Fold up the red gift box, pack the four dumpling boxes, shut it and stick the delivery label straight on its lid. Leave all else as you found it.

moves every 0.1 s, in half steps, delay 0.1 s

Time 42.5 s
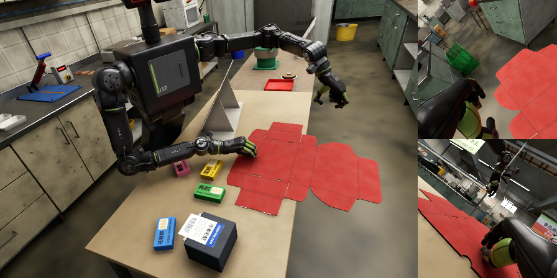C534 R525662453567574498574433498001t516541622i521557626m504557626r488557622l472560610e402639430 L606624463488599506417487554027t517482606i516424607m507456574r490460566l478461560e562567544

L547582489494522492500
L549582488494522492500
Rt502464504 L548584491494520492500
L547582489494520492500
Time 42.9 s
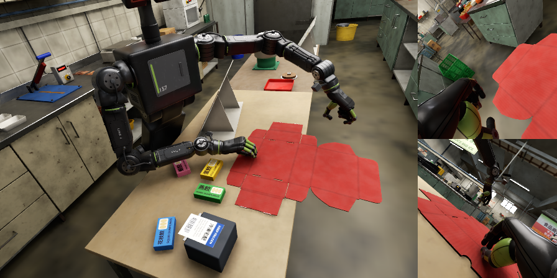C534 R525662453567574498574433498001t516541622i521557626m504557626r488557622l472560610e402639431 L617642461494600503426494567027t517482606i516424607m507456574r490460566l478461560e563573538

L543580490495520494500
L537574492496516495500
L523562497500508497500
Rt501464505 L510550500503502500500
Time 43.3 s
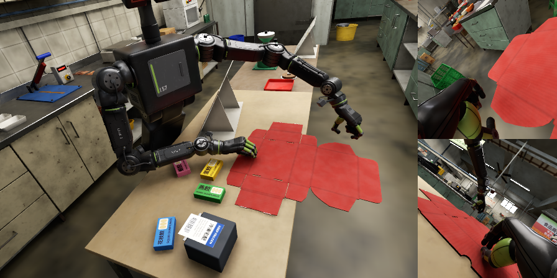C534 R525662453567574498574433498001t516541622i521557626m504557626r488557622l472560610e402639431 L626657460498600501435498576027t517482606i516424607m507456574r490460566l478461560e563583526

L502528499503500500500
Rt501465505
Rt501464504 L500498500
Rt501464503 L500498500500500500500
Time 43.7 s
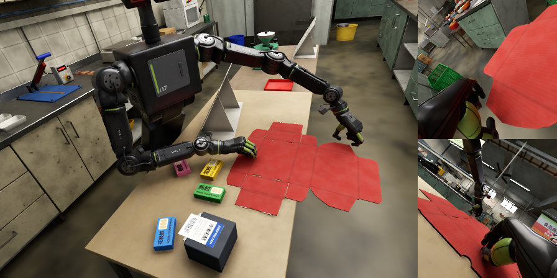C534 R525662453567574499574433498000t516541623i521557626m504557626r488557622l472560610e402639430 L628666459498600502437497577027t517482606i516424607m507456574r490460566l478461560e561588520

Rt500463503
hold
Rt500462504 L500500500
L503514500501500502500
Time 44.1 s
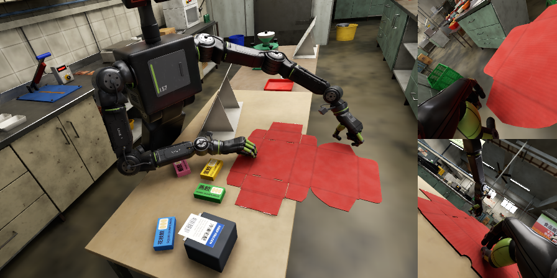C534 R525662453567574498574433498001t516541622i521557626m504557626r488557622l472560610e402639431 L628666459498600502437497577027t517482606i516424607m507456574r490460566l478461560e561588520

L504530502
Rt499462504 L500532500501500502500
L497526502
L491514502
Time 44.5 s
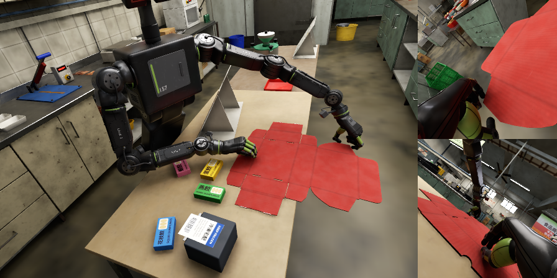C534 R525662453567574499574433498001t516541622i521557626m504557626r488557622l472560610e402639431 L629671460497600503437495577027t517482606i516424607m507456574r490460566l478461560e559592515

Rt499463504 L487506503502500499500
L484500502
L483498501
hold
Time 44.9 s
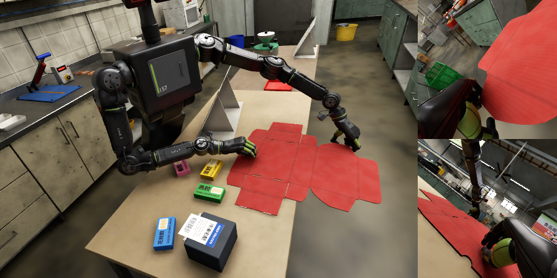C534 R525662453567574499574433498001t515541622i521557626m504557626r488557622l472560610e402639431 L627674460497600504437495577027t517482606i516424607m507456574r490460566l478461560e559593517

Rt499464504 L494498499m499501500
hold
hold
L496488498
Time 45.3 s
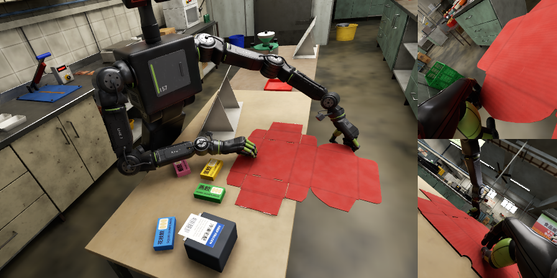C534 R525662453567574499574433498001t515541622i521557626m504557626r488557622l472560610e402639431 L626674460497600504437495577028t517482606i516422608m506457574r490460566l478461560e560592519

Rt500465505 L496478501i500502499e510482513
L496474501
Rt500466505 L496474501i501503499
L496468501501498502500
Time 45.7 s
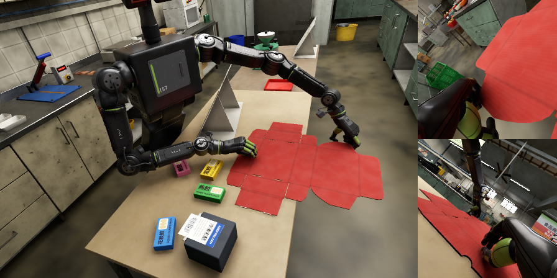C534 R525662453567574499574433498001t515541622i521557626m504557626r488557622l472560610e402639430 L626670460497600504437495577028t517482606i516422608m506457574r490460566l478461560e561589521

L494460499501494502500i501504499m501499500
L492454499502488503500
L489448498505482504500i501504499
L489442498508474507500
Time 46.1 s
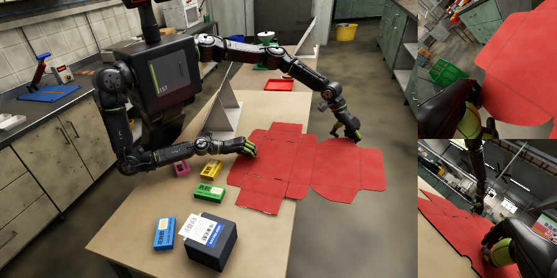C534 R525662453567574499574433498001t515541622i521557626m504557626r488557622l472560610e402639430 L625663460495600505433493574028t517482606i516423608m506456574r490460566l478461560e563584524

Rt499465504 L486436498509470508500i500504499
L483432498507466510500e508456507
L480432497507464510500m500501500
L480434500507464510500
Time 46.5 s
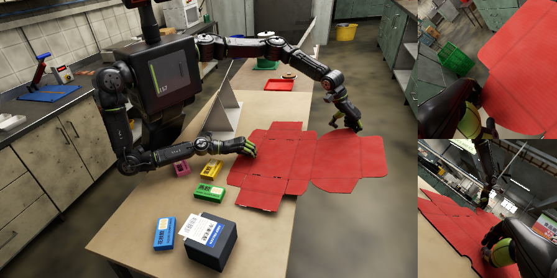C534 R525662453567574499574433498001t515541622i521557626m504557626r488557622l472560610e402639430 L622650460487599509419485557027t516482607i516425607m507456574r490460566l478461560e564575527

L477432503504464509500m499501500
L468420507502472506500i500501499
L458406514502482503500
L453400518501488502500
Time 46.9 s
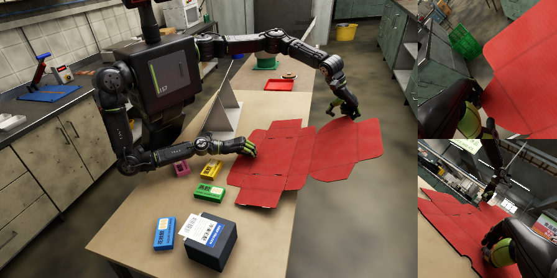C534 R525662453567574499574433498001t515541622i521557626m504557626r488557622l472560610e402639430 L617635461479598508409478535027t516482607i516425608m506457574r490460566l478461560e565568530

L450402520500490500500
L444408525500496500500e488468550
L437416530499504498500i500501499
L433420534499510498500
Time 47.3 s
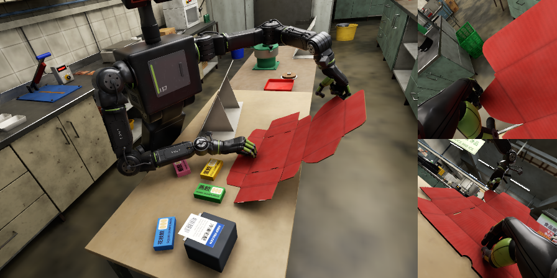C534 R525662453567574499574433498001t515541622i521557626m504557626r488557622l472560610e402639430 L606615466479598506407478528027t516482607i516425607m506457574r490460566l478461560e563561540

L435426534500510497500
L459454522i500501500m501499500
Rt500466505
hold
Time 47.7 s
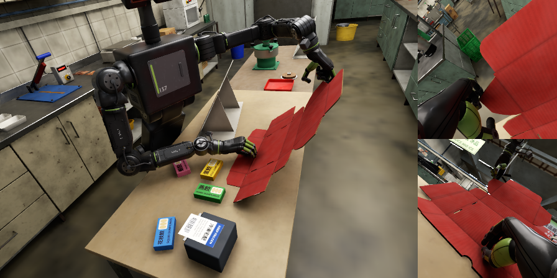C534 R525662453567574498574433498001t515541622i521557626m504557626r488557622l472560610e402639430 L593600472482598507408481533027t516482607i516424607m506456574r490460566l478461560e560559550

hold
Rt500466504
hold
Rt500465504 L513516487
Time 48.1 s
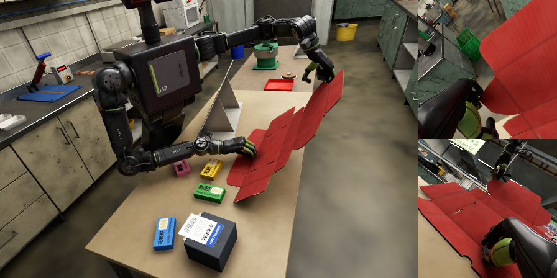C534 R525662453567574499574433498000t515542622i521557626m504557626r488557622l472560610e402639430 L594600472481598507408480533027t516482607i516424607m507456574r490460566l478461560e560558550

L539546468500494503500i500501500
L559568455501492504500
L562578450502492506500m499501500
L558580451501492504500e515516428
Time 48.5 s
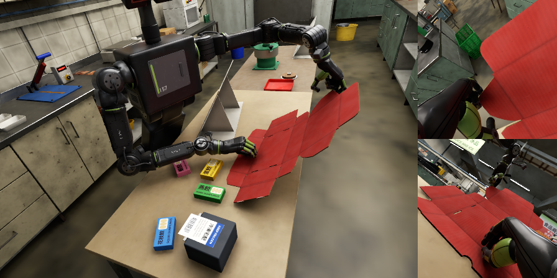C534 R525662453567574498574433498001t515541622i521557626m504557626r488557622l472560610e402639430 L603611466478597507407477529028t516482607i516423608m507456574r490460566l478461560e563560543

L550586454501490502500e511522429
Rt500466505 L543590457500490500500e508530428
L540594460500492500500e502536430
L532592463498492497500i500503499
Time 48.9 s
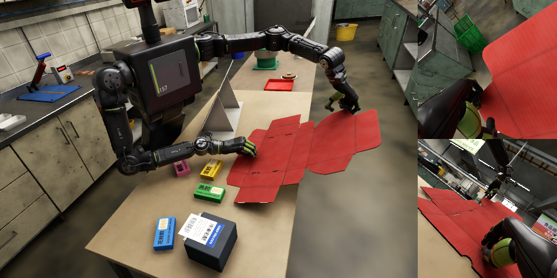C534 R525662453567574499574433498001t515541622i521557626m504557626r488557622l472560610e402639430 L614630457475597506406474522028t516482607i516423608m506457574r490460566l478461560e565565527

L524590472497492492500
R496516498 L517588479498494491500
R496498498 L514588482497494490500
R504486492 L509568486498494491500
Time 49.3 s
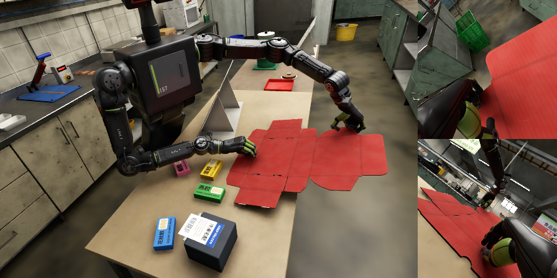C534 R525661453567574499574433498003t515539624i521557626m504557626r488557622l472560610e402639430 L620649452478597504404478517027t516482607i516424608m506457574r490460566l478461560e565574515

R521484484t500470502 L502530493m501500501
R534490479t498477501 Li500501499m501499501
R541500474t496487500 L497492500500502500500
R537514476t493496500 L498494501500502503500i500500499
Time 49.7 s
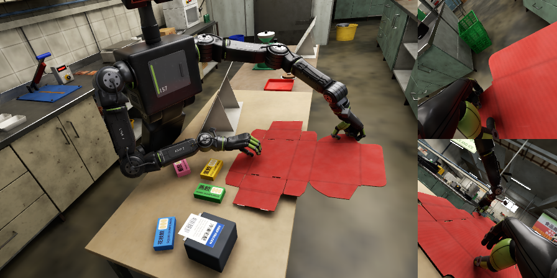C534 R530657450566575499575434497025t520517627i521557626m504557626r488557622l472560610e408637424 L621656450481598503403481515027t516482607i516425608m507457575r490460566l478461560e563579511

R519528485t493502500 L496494501
R506540491t493505499 L493494500500500503500
R501546492t493505499e496508528 L496492501500502503500
R502542493t494500500 L488470504501504504500
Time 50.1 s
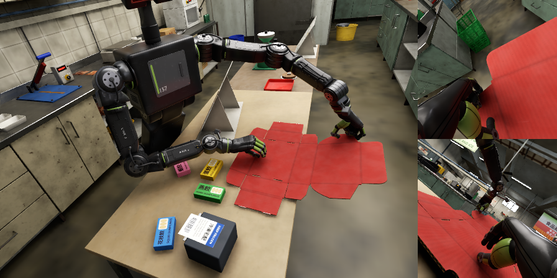C534 R534660449566575499575434497010t516532625i521557626m504557626r488557622l472560610e412636424 L621655451479598503404479516028t516482607i516423608m507456575r490460566l478461560e563578511

Rt495494501 L474432512502508506500i500503499m499500499
L459408522501510504500m499501499e511448567
L445404530500510500500e508448577
Rt497483504 L431414535500510500500i501505498e500456583
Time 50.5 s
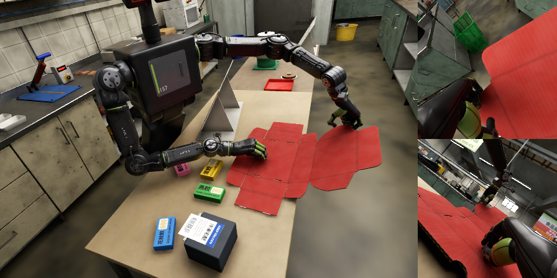C534 R534663448566575499575434498000t514544622i521557626m504557626r488557622l472560610e411637427 L615640454476597505405476521028t516482607i516422608m506456574r490460566l478461560e565571520

R496512495t497482505 L425426540500512500500
Rt498481505 L416438542500512497500
Rt498480505 L408450545500512497500i501506499m500499501
Rt498479504 L404464548499512498500i500507499
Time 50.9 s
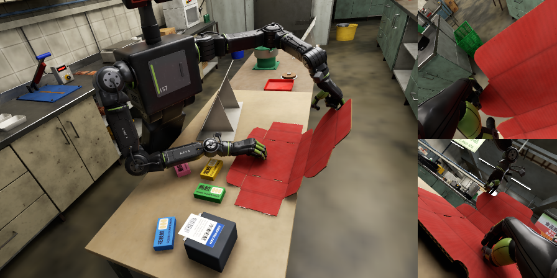C534 R534662448566575499575434498000t514543622i521557626m504557626r488557622l472560610e411637427 L601626462480598506406479528028t516482607i516421607m506457573r490460566l478461560e564564538

Rt498478504 L400478551499512498500
Rt498477505 L399492552501512502500i500507499m500499502
Rt498476505 L399506552505512506500m500499503
Rt498475505 L399516549509512518500
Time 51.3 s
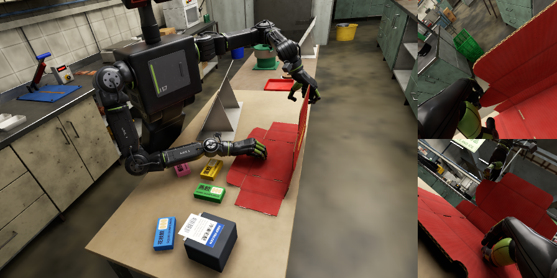C534 R534662448567575499574433498000t515543622i521557626m504557626r488557622l472560610e412637427 L581619472484599506408483536026t516482607i516425607m506457573r490460566l478461560e559563554

Rt498474504 L404524546513510530500i500502500m500498503
Rt499473504 L412530542517508535500i500500501
Rt499473504 L418538538518504537500i499499501m500499500
Rt499472504 L424550535519502538500i499498501m500501499
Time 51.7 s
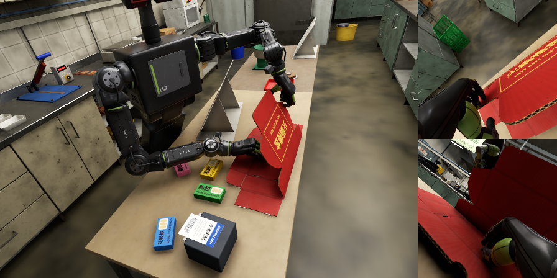C534 R535662448567574498574433498001t515541623i521557626m504557626r488557622l472560610e412637427 L558624484465592517417461540026t516482607i517428607m506455576r490460566l478461560e555563562

L427562533519500538500i499497501
Rt499472504 L445552524513500527500m500501499
Rt499471504 L474524509505500514500i499498500
Rt499471504 L494504502
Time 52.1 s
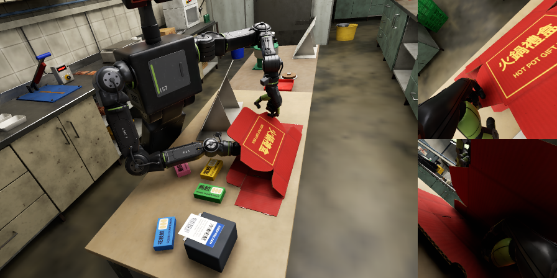C534 R535662448567574498574433498001t515541623i521557626m504557626r488557622l472560610e412637427 L545634490446580526428440535027t516482607i516425608m506456575r490460566l478461560e555565561

Li499499500
Rt499470504
hold
Rt499469504 L512486493497500492500i499499500
L534462482493500480500
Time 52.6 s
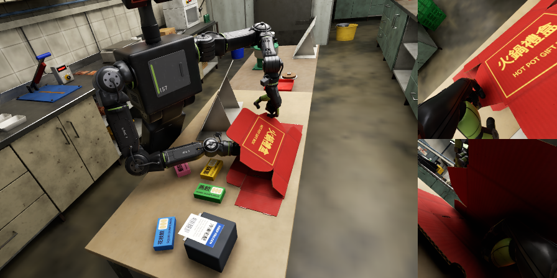C534 R535662448567574498574433498002t515540623i521557626m504557626r488557622l472560610e412637427 L544634491445579526429439535027t516482607i516424607m506456574r490460566l478461560e555565561

L551446474487500473500i499498501
Rt498468504 L555442470485500471500
L560450467487498470500
L569464462487496470500
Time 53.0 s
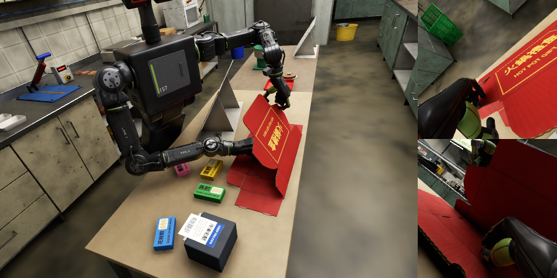C534 R535662448567574498574433498002t515540623i521557626m504557626r488557622l472560610e412637427 L554625486459589519420455539028t516482607i516422608m506456574r490460566l478461560e554564562

Rt498468503 L575476460487496473500i500501500e510494487
L577480459489494476500i500501499e513492480
L578488458492492483500i500501499e518496471
L581496458496492491500e521500461
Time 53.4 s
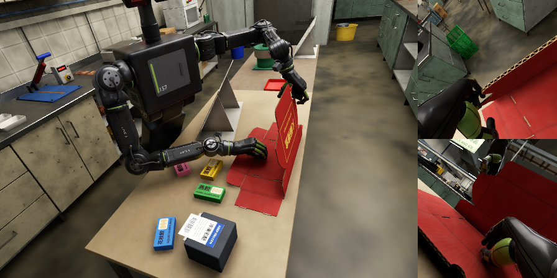C534 R535661448567574499574433498003t515539624i521557626m504557626r488557622l472560610e412637428 L571619477478597510411476539028t516482607i516423608m506456574r490460566l478461560e556562559

Rt498468503 L582504475499492496500e516502468
L582512505500492500500e506502491
Rt498467503 L580516532501494502500e497502510
L579516548501496502500e494500515
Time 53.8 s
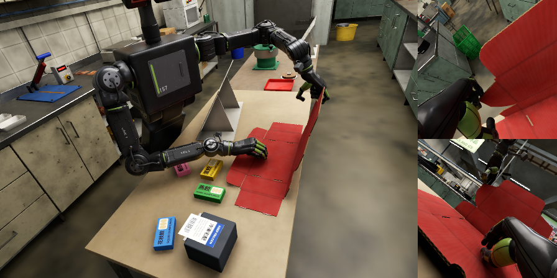C534 R535662448567574499574433498003t515539623i521557626m504557626r488557622l472560610e412637427 L590620473481598507408480534028t516482607i516423607m506456574r490460566l478461560e559563552

L558512539
L525504519500498500500
L502498503
hold
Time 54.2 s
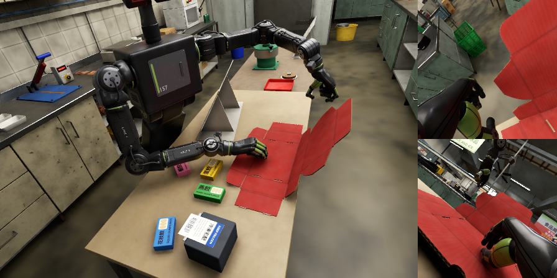C534 R535661448567574498574433498003t515539623i521557626m504557626r488557622l472560610e412637427 L602623481479598507408478532028t516482607i516423607m506456574r490460566l478461560e558563554

Rt498468503
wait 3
Rt498469504
hold
hold
R493502498t498469503
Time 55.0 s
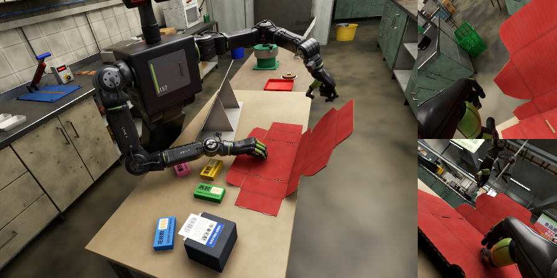C534 R535661448567574499574433498003t515539624i521557626m504557626r488557622l472560610e412637427 L602623480480598507408479532028t516482607i516423607m506456574r490460566l478461560e558563555

R495480496
R495448496
R493428498t499482500
R496444501t501508500
